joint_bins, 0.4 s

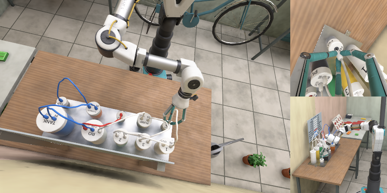R joints 76 32 -90 106 50 -88 97, 653 -104 124, 38 -14 -91, 86 -32 40, 9, tips 0 -10 198, 9 6 198, -11 6 199. Torso joints 368. Base. Camera 808 -358 909, -36 17 -92, 13 98 13

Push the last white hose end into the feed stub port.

128 127 127 125 128 131 127 10 128 128 128 128 128 128 129 129 127 128 128 128 128
